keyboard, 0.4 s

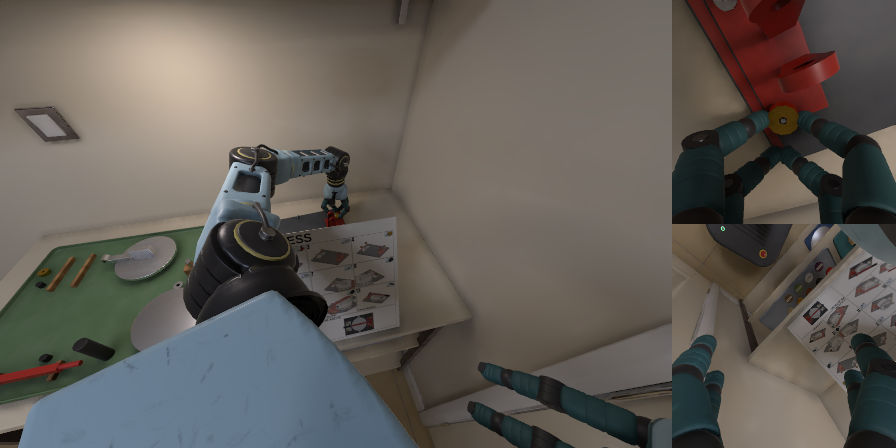R 196 281 2, -19 92 34, -82 -34 46, 112, tips 19 -66 131, 19 66 131, -19 66 131, -19 -66 131. L 0 580 629, 0 100 0, -99 0 15, 20, tips 19 17 131, 19 -19 130, -19 -8 131, -19 3 130. Base. Head 60 46. Camera 1438, 0 72 70, 100 0 0

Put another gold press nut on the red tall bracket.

L> z21 thumb 0 14 1 index 0 -16 2 middle 0 -21 3 ring 0 24 3
